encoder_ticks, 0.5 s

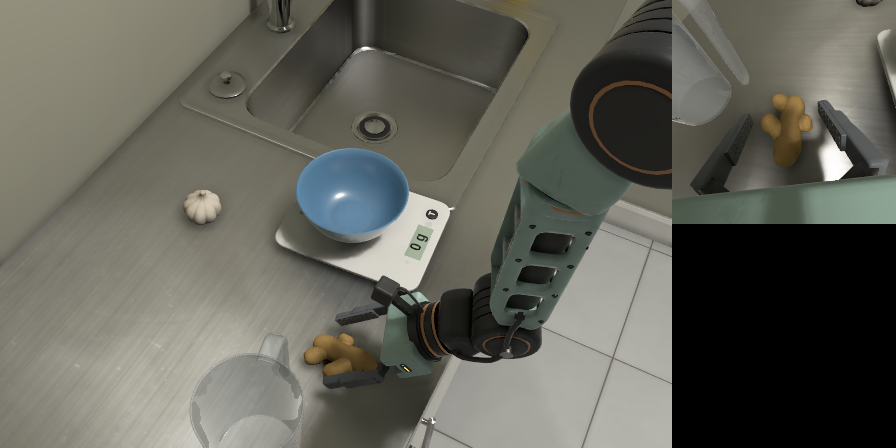R joints -35 56 -2 121 148 52 4, 463 390 34, 36 71 -60, 89 -45 0, 80. Torso joints 267. Camera 39 526 875, 58 -18 -79, -29 -96 0
1651,2689,2022,3425,3733,2635,2091,80,267

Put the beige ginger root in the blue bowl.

1642,2718,2016,3405,3741,2646,2090,80,267
